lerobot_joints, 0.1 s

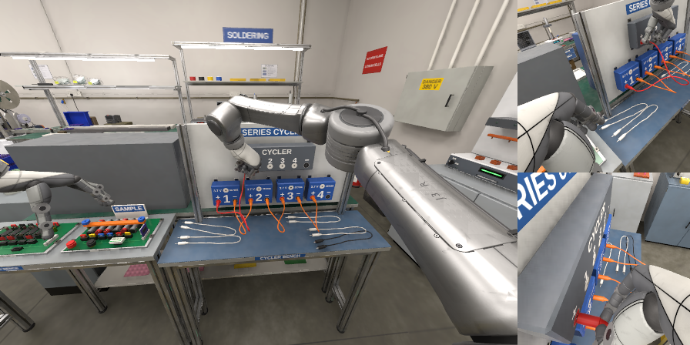R joints 109 26 -86 53 -93 98 -24, 740 2 1051, 44 26 -86, -13 -93 -34, 0, tips 18 41 121, 19 60 123, 7 47 74, -11 43 67. L joints 33 109 -19 118 125 -53 13, 512 401 1060, -12 -32 -94, -94 34 0, 104, tips 9 10 133, 25 -112 135, 6 -113 135, -11 -113 131. Torso joints 609. Base. Camera 145 -4 1340, 90 -7 -44, -8 -100 0
{"right_j1.pos": 109.2, "right_j2.pos": 25.6, "right_j3.pos": -86.2, "right_j4.pos": 52.9, "right_j5.pos": -93.0, "right_j6.pos": 98.3, "right_j7.pos": -24.5, "right_grip.pos": 0, "right_thumb_x.pos": 18.2, "right_thumb_y.pos": 41.0, "right_thumb_z.pos": 120.9, "right_index_x.pos": 19.3, "right_index_y.pos": 59.6, "right_index_z.pos": 122.6, "right_middle_x.pos": 7.1, "right_middle_y.pos": 46.6, "right_middle_z.pos": 74.5, "right_ring_x.pos": -10.6, "right_ring_y.pos": 43.4, "right_ring_z.pos": 66.6, "left_j1.pos": 32.9, "left_j2.pos": 109.3, "left_j3.pos": -19.1, "left_j4.pos": 118.1, "left_j5.pos": 125.1, "left_j6.pos": -53.3, "left_j7.pos": 13.0, "left_grip.pos": 100, "left_thumb_x.pos": 8.8, "left_thumb_y.pos": 10.0, "left_thumb_z.pos": 133.1, "left_index_x.pos": 24.9, "left_index_y.pos": -112.4, "left_index_z.pos": 134.9, "left_middle_x.pos": 6.5, "left_middle_y.pos": -112.6, "left_middle_z.pos": 135.3, "left_ring_x.pos": -11.3, "left_ring_y.pos": -113.3, "left_ring_z.pos": 131.3, "t1.pos": 609.4, "forward.pos": 0.0, "left.pos": 0.0, "turn_left.pos": 0.0}

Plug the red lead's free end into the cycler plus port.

{"right_j1.pos": 109.0, "right_j2.pos": 25.1, "right_j3.pos": -86.4, "right_j4.pos": 51.4, "right_j5.pos": -93.2, "right_j6.pos": 98.1, "right_j7.pos": -25.5, "right_grip.pos": 0, "right_thumb_x.pos": 21.7, "right_thumb_y.pos": 70.5, "right_thumb_z.pos": 106.0, "right_index_x.pos": 25.8, "right_index_y.pos": 33.1, "right_index_z.pos": 103.6, "right_middle_x.pos": 7.1, "right_middle_y.pos": 46.6, "right_middle_z.pos": 71.5, "right_ring_x.pos": -10.6, "right_ring_y.pos": 43.9, "right_ring_z.pos": 63.6, "left_j1.pos": 33.0, "left_j2.pos": 108.9, "left_j3.pos": -19.0, "left_j4.pos": 118.0, "left_j5.pos": 124.7, "left_j6.pos": -53.6, "left_j7.pos": 13.4, "left_grip.pos": 100, "left_thumb_x.pos": 8.8, "left_thumb_y.pos": 10.0, "left_thumb_z.pos": 133.1, "left_index_x.pos": 24.9, "left_index_y.pos": -112.4, "left_index_z.pos": 134.9, "left_middle_x.pos": 6.5, "left_middle_y.pos": -112.6, "left_middle_z.pos": 135.3, "left_ring_x.pos": -11.3, "left_ring_y.pos": -113.3, "left_ring_z.pos": 131.3, "t1.pos": 609.4, "forward.pos": 0.2, "left.pos": 0.0, "turn_left.pos": 0.0}
